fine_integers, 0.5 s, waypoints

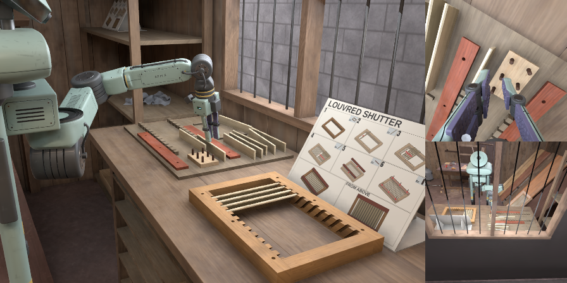R 744 200 110, 18 9 -98, -86 -46 -20, 18. Base. Camera 122 -995 541, 44 84 -32, 89 -46 1
74397,19978,10980,-25426,15227,-1630,1831,0,0,0

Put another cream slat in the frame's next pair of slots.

75769,38656,9362,-22528,21841,3,1831,-3,-4,0
